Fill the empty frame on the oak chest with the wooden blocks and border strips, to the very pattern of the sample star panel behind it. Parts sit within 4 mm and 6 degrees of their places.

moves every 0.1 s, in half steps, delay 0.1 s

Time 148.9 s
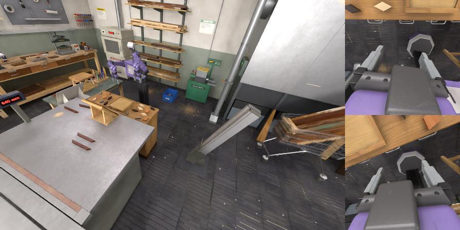C539 R304721686500600500416500554094e263676759 L391697660500600500416500554094e372629741

hold
R483504512500502500500
R458512529500508500500
R428522548500512500500
R410528562500516500500
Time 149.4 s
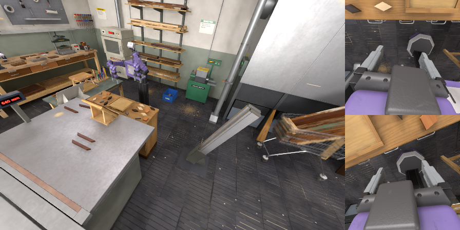C539 R300722688500600500417500556094e260677760 L391697660500600500416500554094e372629741

R400530570500516500500
R398530572500518500500
R398530572502518500500
R397530574502518500500e428522583
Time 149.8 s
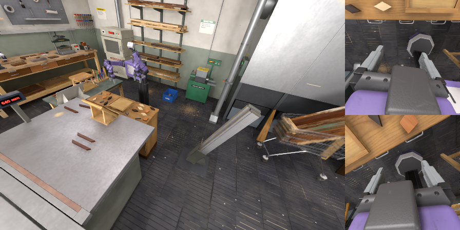C539 R283727700500600499423501564094e245680772 L391697660500600500416500554094e372629741

R400530570502518500500e436524585
R405528567502516500500e444524585
R415526559502514500500
R427522552502512500500
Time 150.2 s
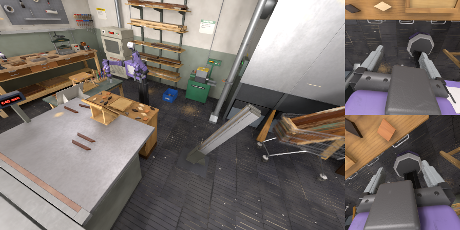C539 R266733711500600499430500571094e233683786 L391697660500600500416500554094e372629741

R443516539502510500500
R457512531500508500500
R472508520
hold
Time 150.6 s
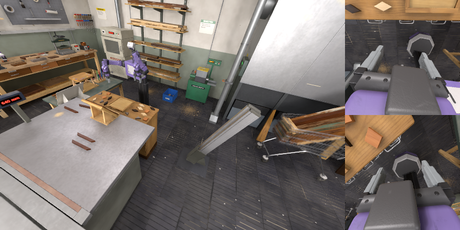C539 R257735718500600500434500575094e228685796 L391697660500600500416500554094e372629741

hold
hold
hold
L500502502
L495512503505500497500
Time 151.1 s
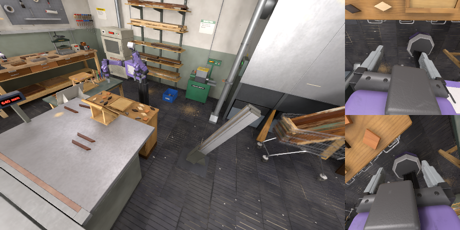C539 R256736719500600500434500575094e227686798 L391697660500600500416500554094e372629741

L488532505512498495500e506502485
L482556508519498488500e512502470
L472580514525498483500e518502461
L462598520528498478500e521506449
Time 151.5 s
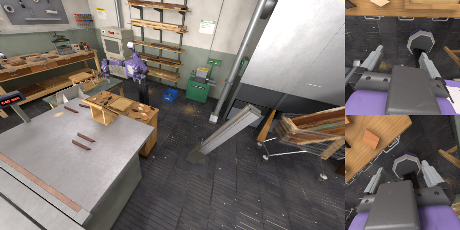C539 R256736719500600500434500575094e227686798 L389703661504600507415500553094e372629739

L450610527529500474500e523512440
L439614532527504474500e527516432
L427614536521508474500e530520427
L415610537514510477500e535524424
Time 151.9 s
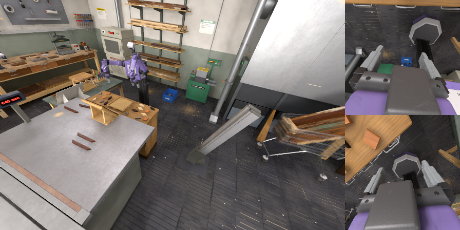C539 R256736719500600500434500575094e227686798 L380721666519595524416503554094e376631729

L400598537504512483500e540530423
L386584536494512490500e543534426
L375566531485512501500e546536431
L366546527481508512500e547538435
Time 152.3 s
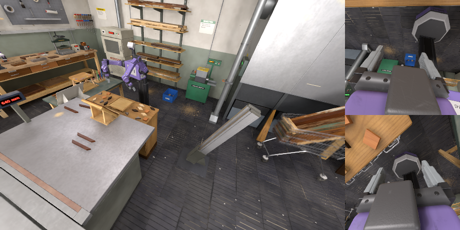C539 R256736719500600500434500575094e227686798 L364738672531592525421511560094e382636716

L363524522476504521500e547538442
L366504518474498529500e548536448
L373486512475494533500e544532455
L387474507479492534500e540530463
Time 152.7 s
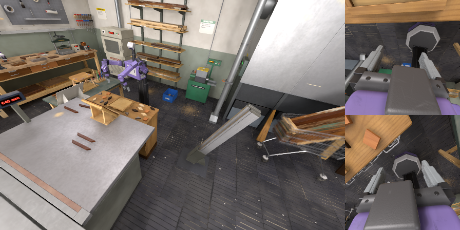C539 R256736719500600500434500575094e227686798 L341742675521597511421510560094e389642706

L407468502482490531500e534526471
L428468501487490528500e530522479
L451474498491492520500e522516485
L471484499e515508491
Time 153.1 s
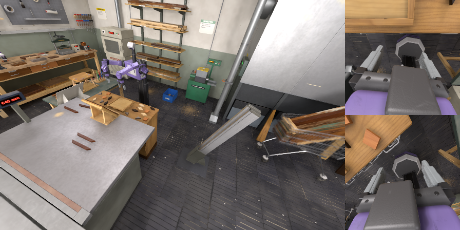C539 R256736719500600500434500575094e227686798 L325737676504600502416502555094e395647700

hold
hold
hold
hold
B503500498
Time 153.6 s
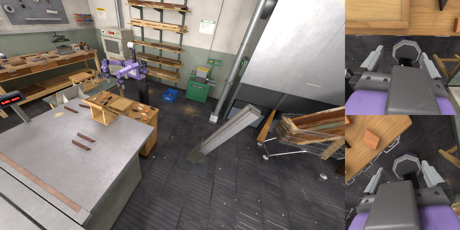C539 R256736719500600500434500575094e227686798 L323736676500600500416500554094e396648699

B513500492
B528500483
B541499475
R490508491 B552499468
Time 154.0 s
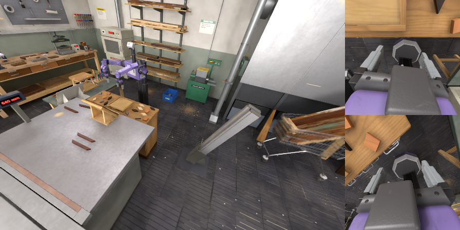C539 R252735717499600499436500577094e224686796 L318735673500600500417500556094e391648694

L493504496 B559498465
B561498464
R499498504 B559498464
R501498504 B555498468
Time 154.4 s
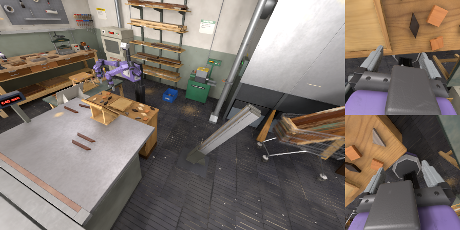C539 R229736708500600500444500583094e210686790 L290736657500600501423500564094e366648672

B546499473
B534499481
B520500488
R509494504 B508500496
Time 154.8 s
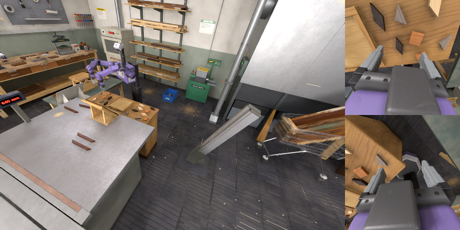C539 R209736702500600500451500587094e198686786 L266736646501600501428500570094e344648655

L509494504 B500500506
B499500515
L502500499 B499500524
B500500531
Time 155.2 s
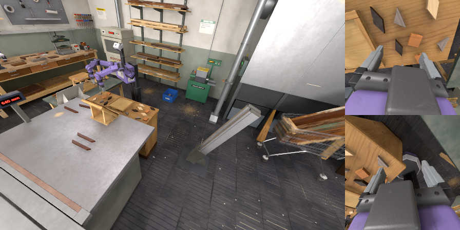C539 R210735701500600499450500587094e197686783 L267735645500600500428500569094e344648654

R499502496 L499502496 B500500539
B501500546
R504498499 L504498501 B500500553
B500500560
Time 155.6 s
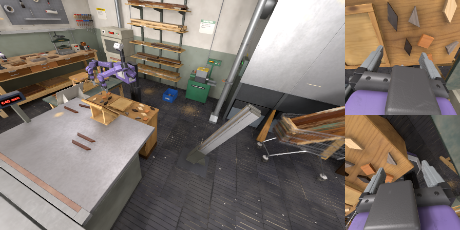C539 R217736687500600500441500581094e195686769 L280736639500600500421500561094e355648656

B500500566
L502500499 B500500570
B500500574
B500500578
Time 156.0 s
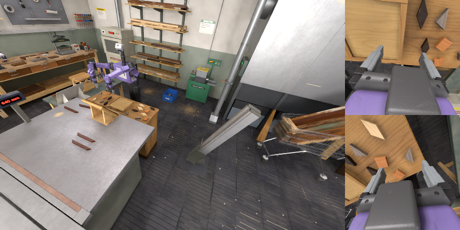C539 R234736668500600500427500568094e197686744 L305736633500600500411500545094e375648664

B500500582
B500500584
B500500585
B500500584
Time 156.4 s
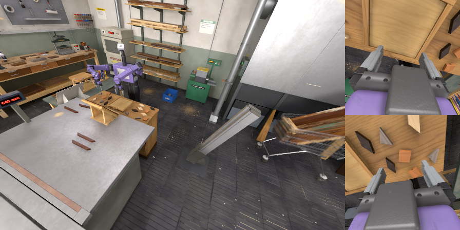C539 R259736649500600500412500548094e205685714 L337736632500600500402500522094e397648679

R500500500 B500500584
B500500583
B500500581
B500500577
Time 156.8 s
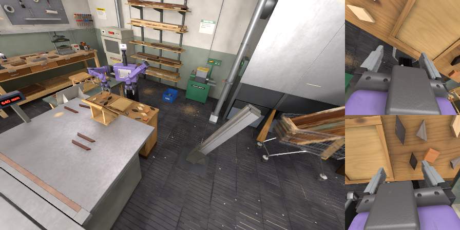C539 R289736636500600500403500525094e221685686 L369736639500600500400500497094e416648700

B500500573
B500500569
B500500563
B500500557
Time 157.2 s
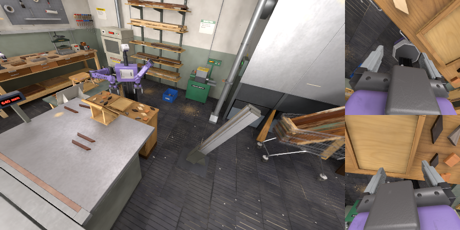C539 R318736631500600500400500503094e241686665 L395736651500600500403500475094e428648721

B500500550
L498500500 B500500544
B500500536
B500500528
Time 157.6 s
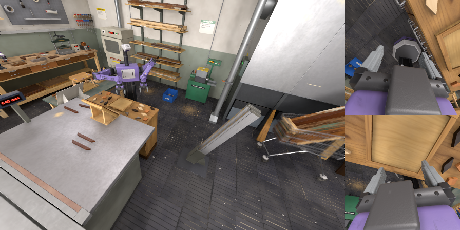C539 R338736632500600500401500488094e257686653 L411736664500600500408500461094e433648738

R496500499 L498500500 B500500519
B500500511
L496500499
hold
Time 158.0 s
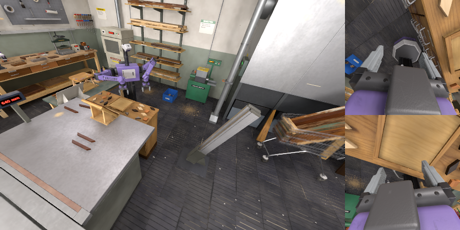C539 R346736633500600500402500482094e264686649 L418736669500600500411500455094e434648744

hold
hold
R500498502
hold
hold
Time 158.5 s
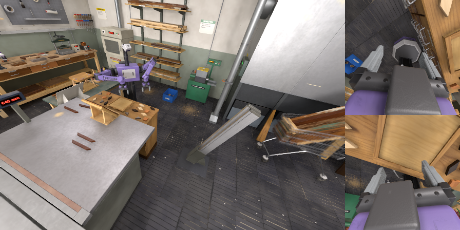C539 R346736633500600500402500482094e264686649 L417736669500600500411500455094e434648744

hold
R469504482500518500460
R437510462500538500460
R405516442500556500460
R389518431500564500481
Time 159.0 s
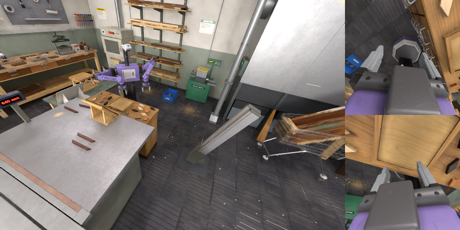C539 R342736631500600500401500490056e260686650 L417736669500600500411500455094e434648744

R384520428500568500500
R384520428500570500500
R384520428500570502500e435518531
R382518428500570502500e443520529
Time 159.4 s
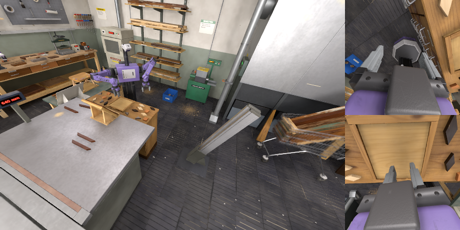C539 R323740619501600500404501528037e247688654 L417736669500600500411500455094e434648744

R382518428500570502500
R381520430500570500500
R382520428500570500500
R382520428500570500500
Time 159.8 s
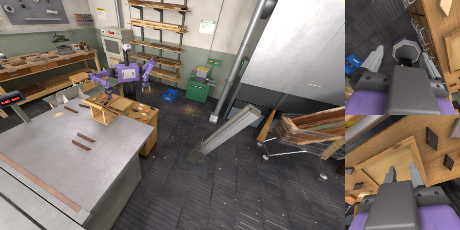C539 R303743606500600500424500565037e238691659 L417736669500600500411500455094e434648744

R382518428500570502500
R382518428500570502500
R381520430500570502500
R383520430500568500500
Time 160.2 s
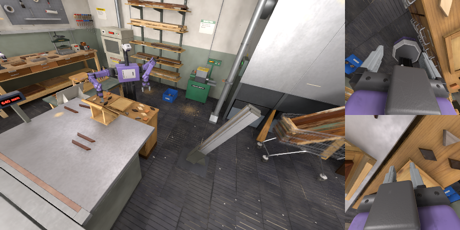C539 R283746594500600500457500590037e234692662 L417736669500600500411500455094e434648744

R387518431498568500500
R393518432498564501500e518512484
R406516440498556501500
R420514449500548502500
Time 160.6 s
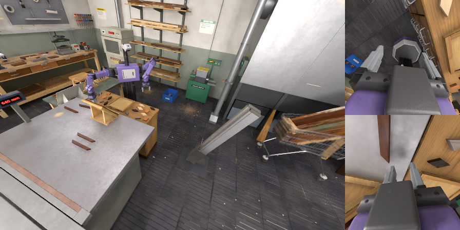C539 R264749582501600500495500600037e235693661 L417736669500600500411500455094e434648744

R439510462500538502500
R457506473500526502500
R475502484498514501500
hold
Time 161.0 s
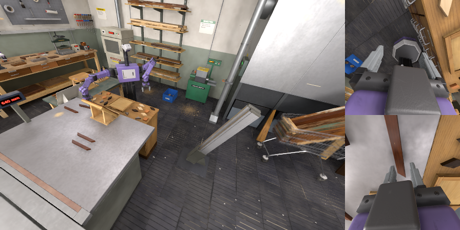C539 R252752575500600501520499598037e240695657 L417736669500600500411500455094e434648744

R497500497498502500500
hold
hold
hold
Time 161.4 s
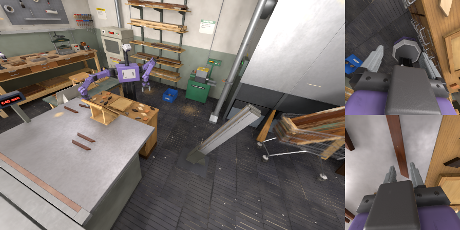C539 R250752573500600500523500597037e241695657 L417736669500600500411500455094e434648744

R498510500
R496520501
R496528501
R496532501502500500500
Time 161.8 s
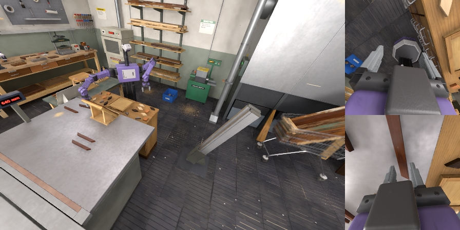C539 R250754573500600500523500597037e241695657 L417736669500600500411500455094e434648744

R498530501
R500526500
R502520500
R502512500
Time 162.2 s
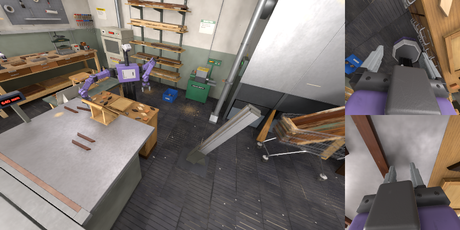C539 R249759574500600501523499597037e241697657 L417736669500600500411500455094e434648744

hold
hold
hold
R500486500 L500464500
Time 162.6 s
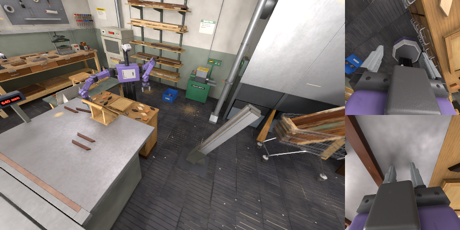C539 R250760574500600500523500597037e241698657 L417736669500600500411500455094e434648744

R503474503500498500500 L500430500
R527464517500486500500 L500406500
R555460536500470500500 L500408502e490474524
R582458553500454500500 L500424502
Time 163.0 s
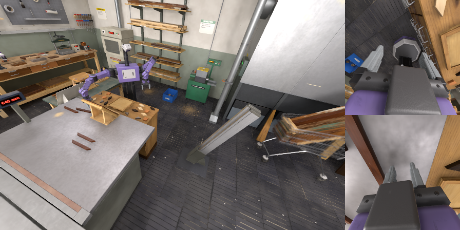C539 R252756575500600500519500598037e240696657 L417725669500600500411500455094e432645747

R599456559500446500500 L502442500
R607456566500442500500e473492518 L502468499500500500500
R609456566500442500500
R609454566500442500500 L500496500
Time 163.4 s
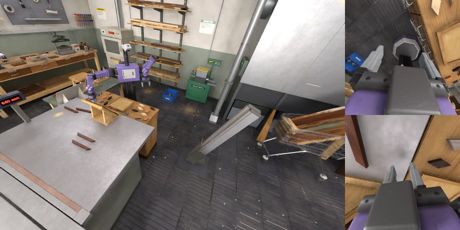C539 R268749585500600500488500599037e234693661 L417716669500600500411500455094e431642749

R609454566502440499500
R611454567502440499500
R611454567502440499500
R611454567502440500500
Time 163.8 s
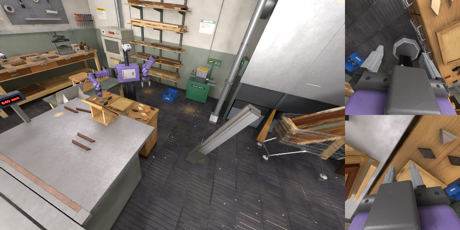C539 R286741596500600500455500589037e234691662 L417716669500600500411500455094e431642750

R609454568502442500500
R609454568500442500500e537484476
R607454568500442498500
R607454566500440498500 L500500500
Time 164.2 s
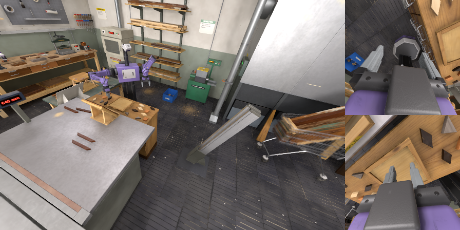C539 R305733607499600500427500569037e238688659 L417716669500600500411500455094e431642750

R607454566502440499500
R607454566502442500500
R607454566500442500500
R604456563500444500500
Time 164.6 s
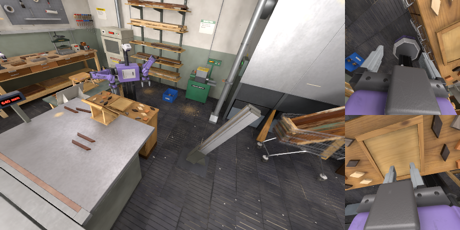C539 R323725619500600500408500540037e247684654 L417716669500600500411500455094e431642749

R598458561500446498500e571476480
R586464554500454498500
R573470545500460498500
R555476534500470500500
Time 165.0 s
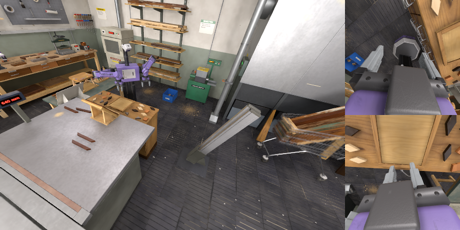C539 R339718629500600500401500510037e259679651 L417716669500600500411500455094e431642750

R541482525500478500500
R523490514
hold
hold
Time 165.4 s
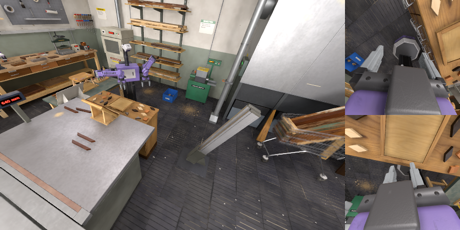C539 R346716633500600500400500498037e265676650 L417716669500600500411500455094e431642750

hold
hold
B500500506
R500500500500498500500 B499500516
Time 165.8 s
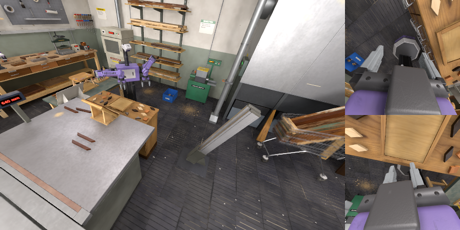C539 R346716633500600500400500498037e265676650 L417716669500600500411500455094e431642750

B498500529
R503500503 L503500503 B497500540
B497500550
R503498503 B497500559
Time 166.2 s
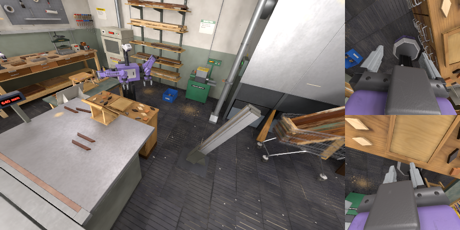C539 R358716636500600500401500488037e274676647 L425716679500600500415500447094e431642758

L501500502 B496500567
R502500500 B495500572
R501500502 B495500576
L499498504 B495500579
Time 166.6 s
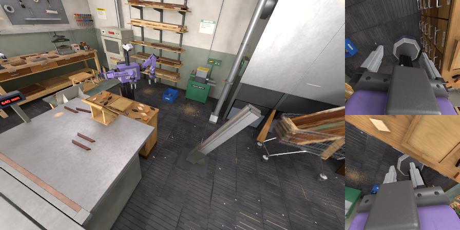C539 R382716647500600500405500468037e296676641 L439716702500600500428500431094e429642780

B495500580
B495500579
B496500576
B496500572
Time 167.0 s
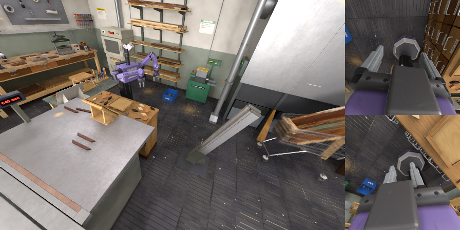C539 R406716665500600500415500447037e324676639 L449716733500600500446500416094e421642806

B496500565
B496500557
B497500548
B498500538
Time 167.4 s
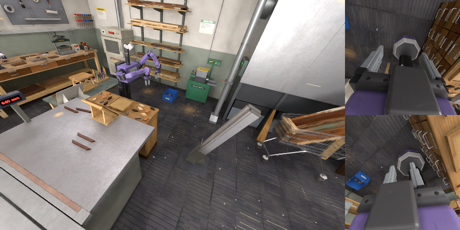C539 R422716683500600500427500432037e348676643 L452716758500600500462500407094e410642826

R499500498 L501500496 B498500526
L501500496 B499500514
R497500495 L499500494
B504500501
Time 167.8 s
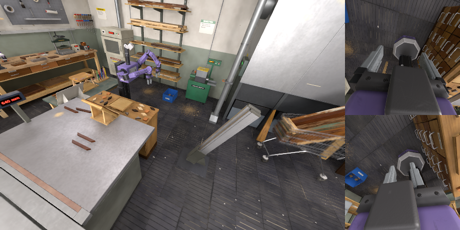C539 R427716691500600500432500427037e358676646 L452716767500600500469500405094e404642833

B510500500
B516500501
B521500501
B526500502
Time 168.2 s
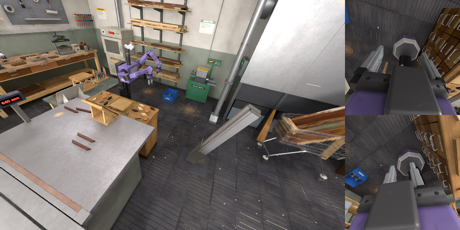C539 R431715689500600500432500427037e361676645 L456715765500600500469500405094e408642832

B531500503
L500500500 B536500503
B541500504
B546500505
